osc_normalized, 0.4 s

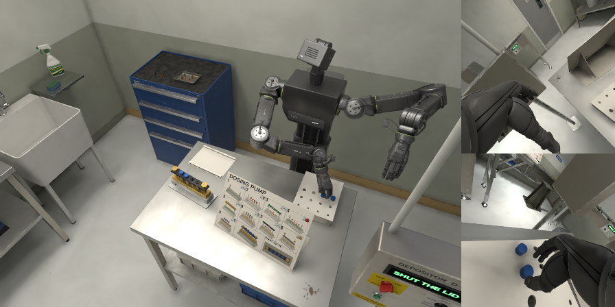R 363 214 987, -1 0 -100, 71 70 -1, 35, tips 13 16 104, 20 63 106, 5 63 105, -8 34 56, -18 33 50. L 391 413 1303, 0 0 -100, -100 0 0, 81, tips 13 10 103, 18 -89 104, 3 -90 105, -11 -90 102, -24 -88 86. Base. Camera 1322 306 2197, -58 -38 -72, -50 87 -5

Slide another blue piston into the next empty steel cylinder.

[0.000, -0.009, -0.004, 0.000, 0.000, 0.000, 0.14, 0.000, 0.000, 0.000, 0.000, 0.000, 0.000, 0.000, 0.000, 0.000, 0.000, 0.000, 0.000, 0.000, 0.000, 0.000, 0.000, 0.000, 0.000, 0.000, 0.000, 0.000, -1.00, 0.000, 0.000, 0.000, 0.000, 0.000, 0.000, 0.000, 0.000, 0.000, 0.000, 0.000, 0.000, 0.000, 0.000, 0.000, 0.000, 0.000, 0.000]
